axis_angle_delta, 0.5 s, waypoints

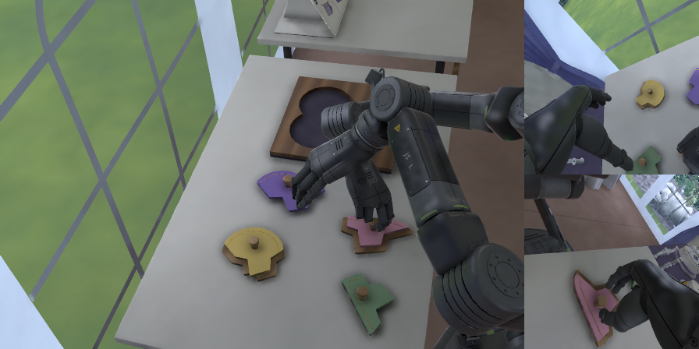R 396 -174 863, -1 0 -100, -34 94 0, 34, tips 15 22 124, 24 72 125, 6 71 125, -10 40 67, -21 39 59. L 498 -76 1078, 0 0 -100, -100 0 0, 96, tips 15 12 123, 21 -106 124, 4 -106 125, -13 -107 122, -28 -104 102. Base. Camera 602 637 1905, 1 -68 -73, -99 8 -9

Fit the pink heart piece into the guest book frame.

right position: 0.0 0.0 -0.5; rotation: 0.19 -0.56 0.81 0.2; gripper: 3.5; thumb: 0.0 0.0 0.0; index: 0.0 0.0 0.0; middle: 0.0 0.0 0.0; ring: 0.0 0.0 0.0; little: 0.0 0.0 0.0
left position: 0.0 0.0 0.0; rotation: -1.00 -0.07 0.03 0.1
